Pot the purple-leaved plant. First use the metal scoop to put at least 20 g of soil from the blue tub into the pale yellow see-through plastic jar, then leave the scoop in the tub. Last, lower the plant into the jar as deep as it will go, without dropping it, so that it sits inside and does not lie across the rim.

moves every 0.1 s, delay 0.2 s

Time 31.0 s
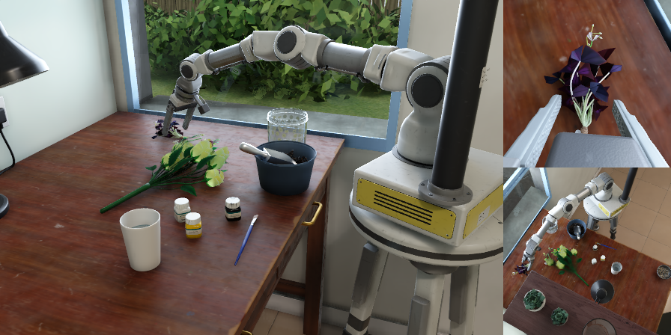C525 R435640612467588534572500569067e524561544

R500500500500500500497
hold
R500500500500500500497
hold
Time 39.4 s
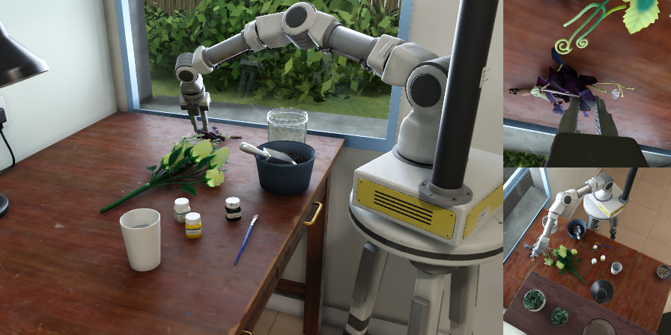C525 R458637604506588546401500511019e528549545

R500486500
R501471500
R504457499502502502500
R508455497503505503500
R517452493506511505500e518457496
R525449490509517507500e522451492
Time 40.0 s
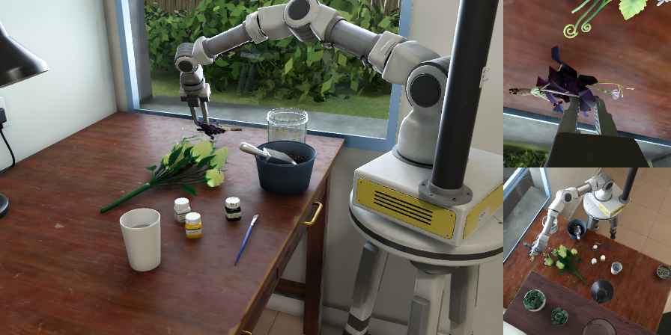C525 R458628604505588547401500512019e530543545

R533450487511521509500
R536452486513523511500
R540456486514524513500
R541458485515525514500
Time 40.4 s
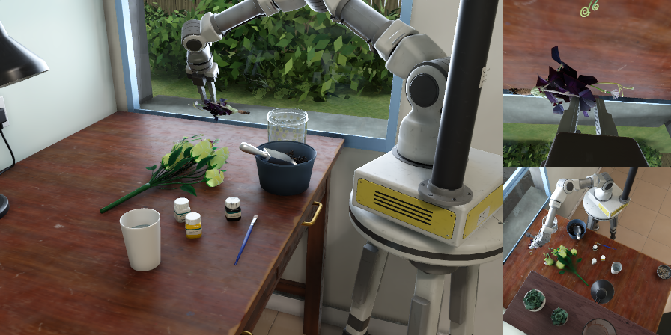C525 R467609600507583555405489530019e538525542

R542462483516525515500
R541468483516524516500
R542474483516522517500e519468473
R541478484516521518500e518473475
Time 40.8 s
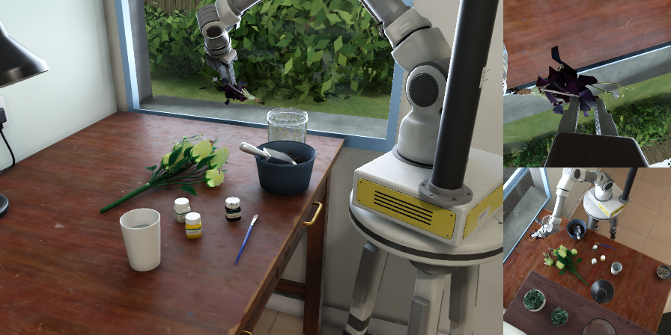C525 R482593595512573567423464553019e547506532

R542482484517521519500e517477475
R541484484518520520500e514480475
R541485483518519521500
R541486483518518521500
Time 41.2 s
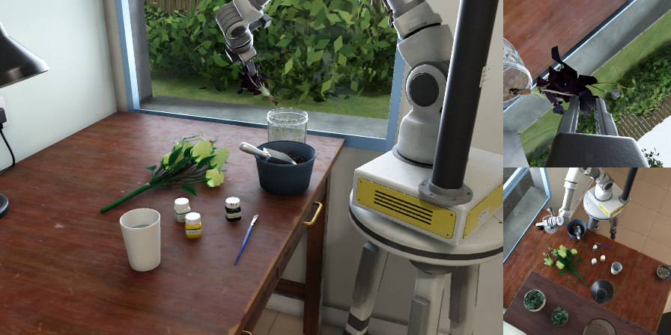C525 R498584589516561578451437560019e554495522

R541489483518516522500
R541491483518515522500
R542495483519514523500
R539497484518513522500
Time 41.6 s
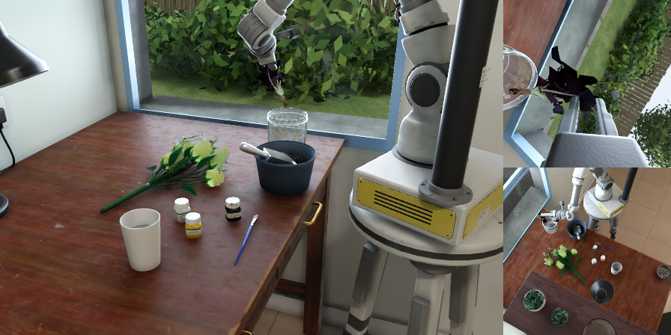C525 R514579583519547586485415550019e559488513

R526499489512508515500
hold
hold
R500501500500501500500
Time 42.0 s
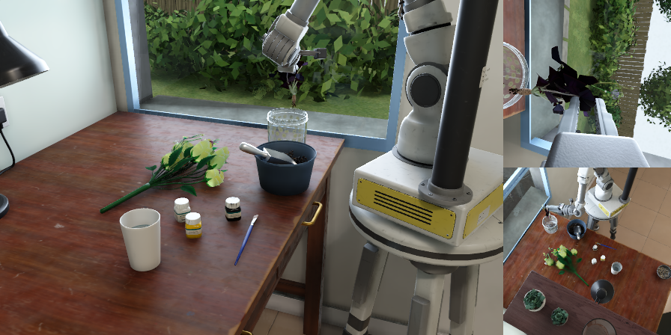C525 R528578577522533592516406530019e561486509

R500501500
hold
R500509500
R500524500
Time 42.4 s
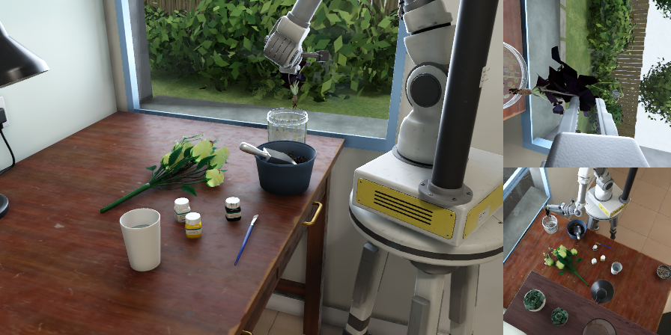C525 R528578577522532592517406529019e561486509

R500537500
R499543500e473526531
R500542500
R500542500
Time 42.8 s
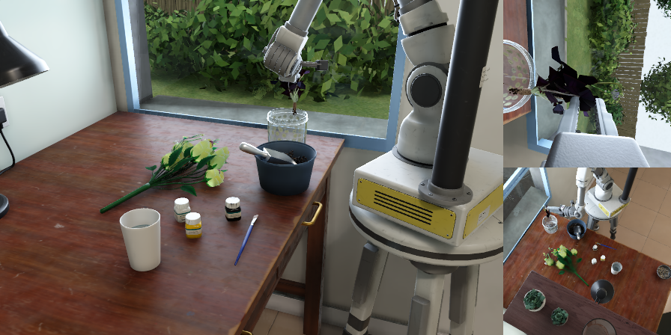C525 R528585577523532592517406529019e556490514

R500537500
R500530500
R500524500
R500520500
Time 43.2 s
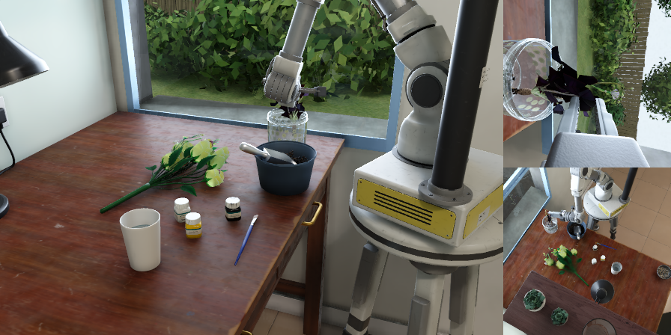C525 R528601577523532592517406529019e546501524

R500516500
R500509500
hold
hold
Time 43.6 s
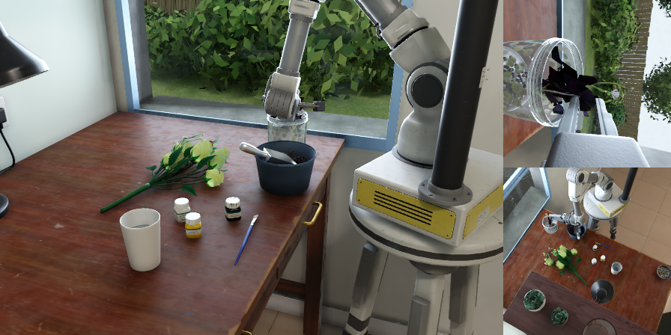C525 R528609577523532592517406529019e540507528

hold
hold
hold
hold
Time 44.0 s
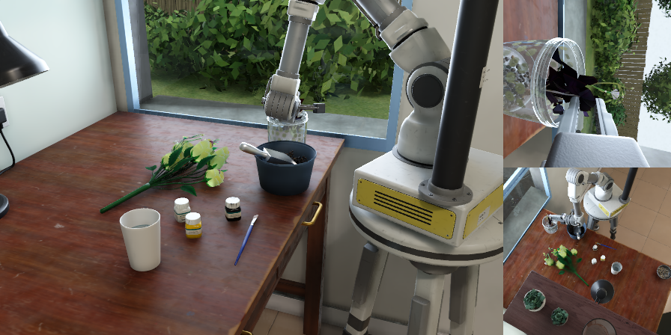C525 R528609577523532592517406529019e540508528

hold
hold
hold
hold
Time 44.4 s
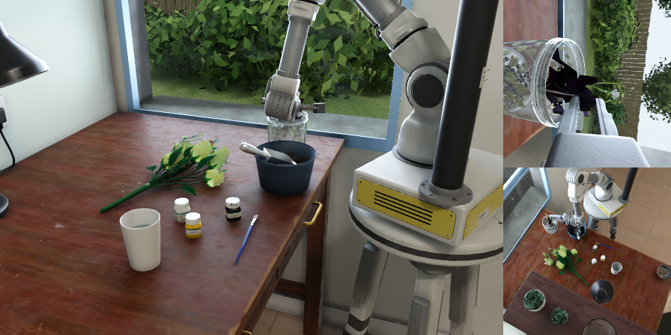C525 R528609577522532592517406528019e540508528

hold
hold
hold
hold
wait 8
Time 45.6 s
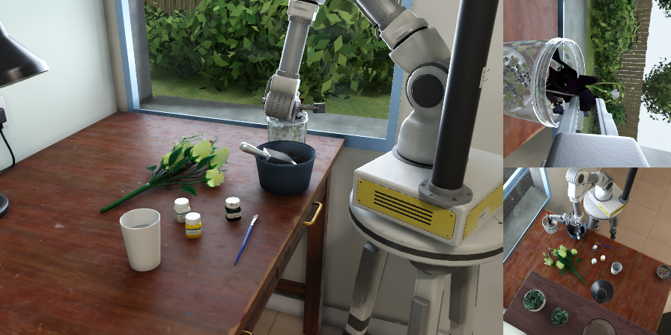C525 R528609577522532592517406529019e540508528

hold
hold
hold
hold
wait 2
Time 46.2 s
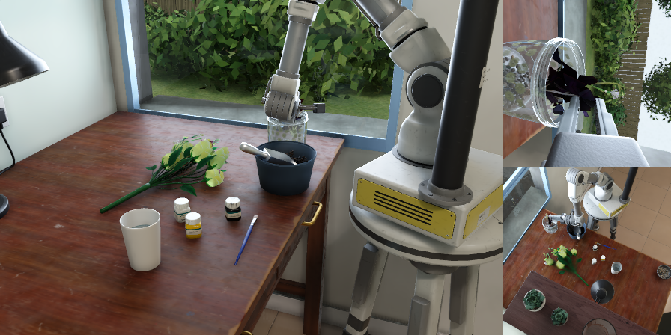C525 R528609577522532592517406529019e540508528

hold
hold
hold
hold
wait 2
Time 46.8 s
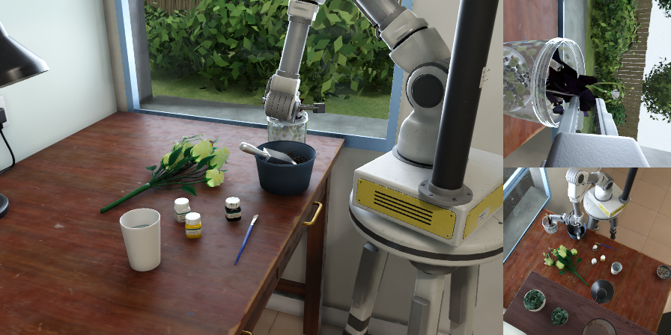C525 R528609577522532592517406529019e540508528

hold
hold
hold
hold
hold
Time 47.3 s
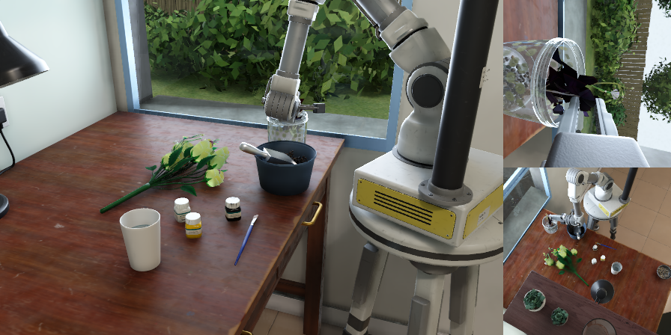C525 R528609577522532592517406529019e540508528

hold
hold
hold
hold
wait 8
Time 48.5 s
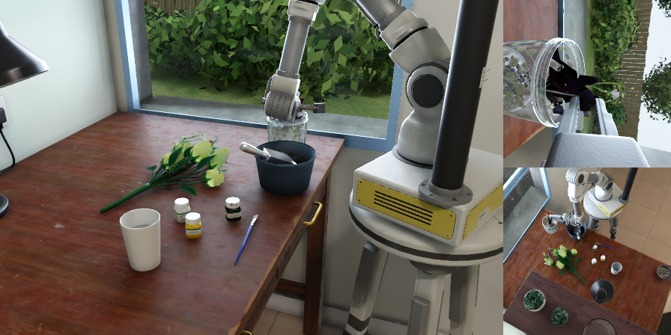C525 R528609577522532592517406529019e540508528

hold
hold
hold
R500502500499500500512
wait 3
R500499499
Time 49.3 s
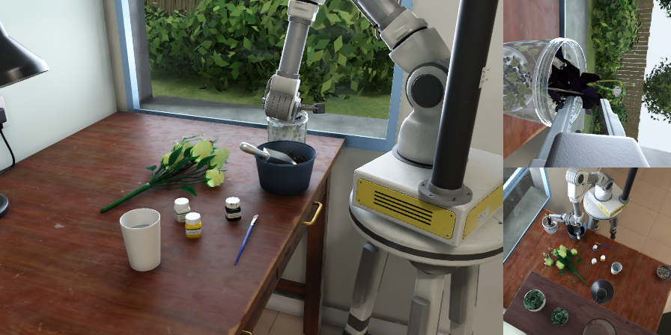C525 R528610577522533592517406529031e540508528

R498496489
R494491478
R492482471
R492474472500500500540
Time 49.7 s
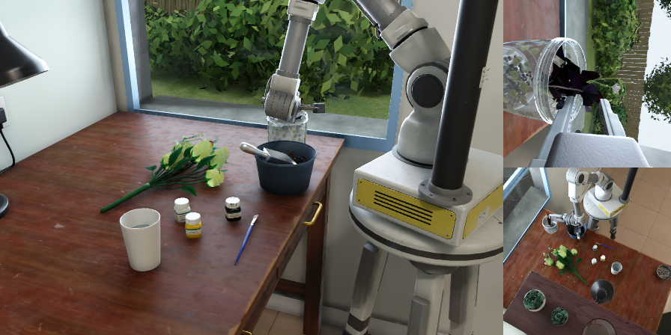C525 R528609575522533592517406529031e540508527

R494463476500500500540
R495455480500500500540e526468473
R496448485501501500526
R498448488
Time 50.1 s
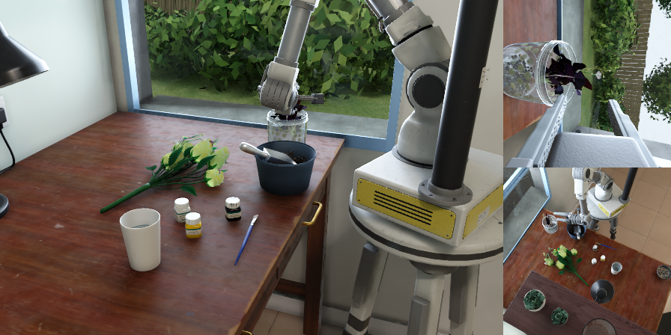C525 R525598565522533592517406529061e542500519

R498463493500500500500
R499483497
hold
hold
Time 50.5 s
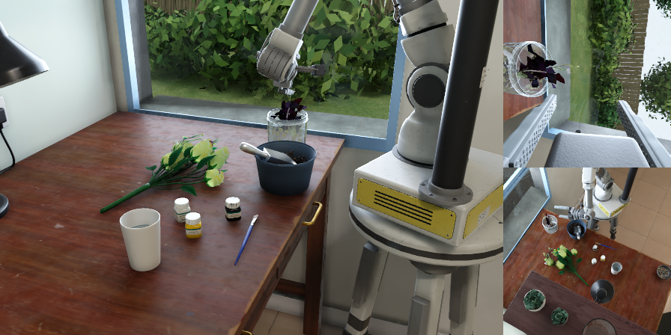C525 R524581560522533592517406529079e554488508

hold
hold
hold
hold
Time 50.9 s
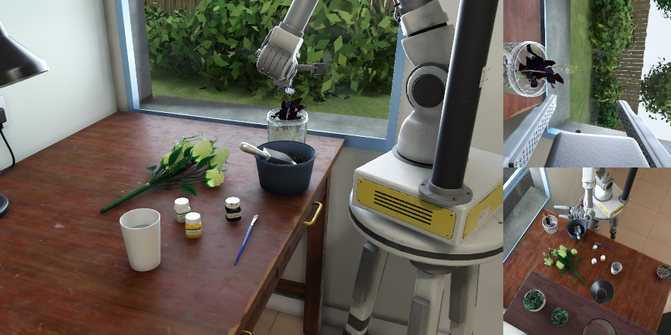C525 R524581560522533592517406529079e555488507

hold
hold
hold
hold
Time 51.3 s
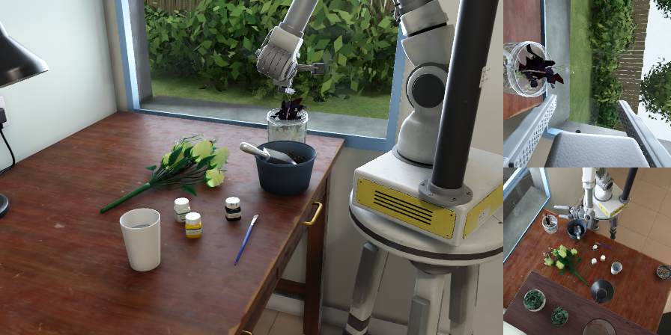C525 R524581561522533592517406529079e555488507

hold
hold
hold
hold
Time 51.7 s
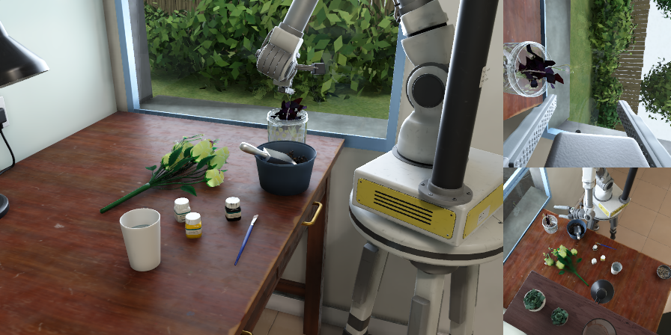C525 R524581561522533592517406529079e555488507

hold
hold
hold
hold
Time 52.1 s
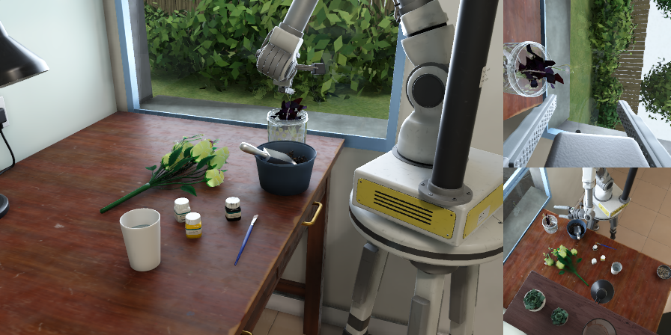C525 R524581561522533592517406529079e555488507

hold
hold
hold
hold
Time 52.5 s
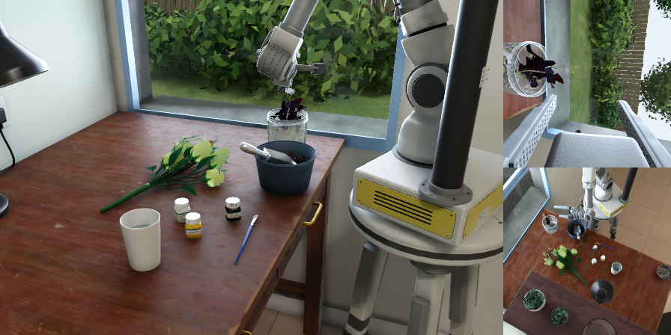C525 R524581561522533592517406529079e555488507

done
